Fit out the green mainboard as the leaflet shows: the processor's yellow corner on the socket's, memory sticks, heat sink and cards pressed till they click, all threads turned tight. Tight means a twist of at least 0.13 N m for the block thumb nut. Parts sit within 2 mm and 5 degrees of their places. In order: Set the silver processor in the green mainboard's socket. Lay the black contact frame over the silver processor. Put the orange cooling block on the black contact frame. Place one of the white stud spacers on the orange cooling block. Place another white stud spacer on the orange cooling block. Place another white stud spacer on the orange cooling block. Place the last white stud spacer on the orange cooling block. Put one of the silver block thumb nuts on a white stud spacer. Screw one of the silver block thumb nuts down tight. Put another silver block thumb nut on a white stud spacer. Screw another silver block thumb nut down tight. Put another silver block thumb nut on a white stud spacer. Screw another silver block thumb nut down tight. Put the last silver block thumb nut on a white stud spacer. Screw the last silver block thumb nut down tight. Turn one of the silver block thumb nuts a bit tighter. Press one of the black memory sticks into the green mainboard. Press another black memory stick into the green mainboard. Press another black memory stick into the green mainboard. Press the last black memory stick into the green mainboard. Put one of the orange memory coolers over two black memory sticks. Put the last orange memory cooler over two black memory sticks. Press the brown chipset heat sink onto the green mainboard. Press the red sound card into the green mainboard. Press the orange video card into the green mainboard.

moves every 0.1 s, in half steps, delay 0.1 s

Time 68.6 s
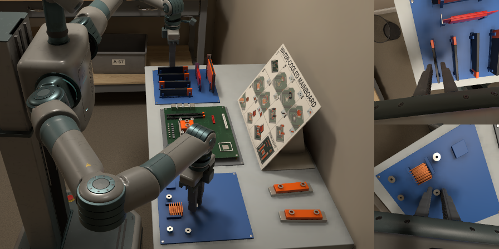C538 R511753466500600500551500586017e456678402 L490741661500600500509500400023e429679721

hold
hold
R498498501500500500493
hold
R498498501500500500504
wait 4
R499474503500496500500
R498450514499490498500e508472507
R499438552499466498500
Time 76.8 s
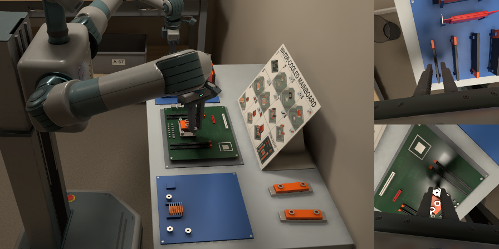C538 R512742546500600500424500435021e497639470 L490741661500600500509500400023e429679721

R498498501500362500500e514538488
R497498499500362500500
R497500499500364500500
R497500499500364500500
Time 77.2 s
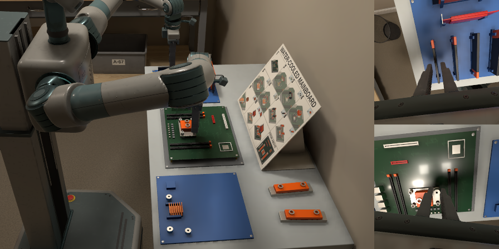C538 R512742547500600500497500400021e499645467 L490741661500600500509500400023e429679721

R497500499500364500500e510532493
R497498499500364500500
R497498499500364500500
R496498497500364500500e508530494
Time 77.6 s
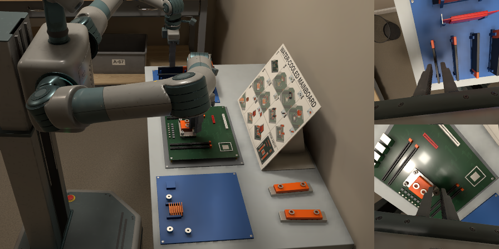C538 R512742547500600500571500430021e501651466 L490742661500600500509500400023e429679721

R496498497500362500500
R496498497501362502500
R497498499501364502500e506528495
R499500498500364500500
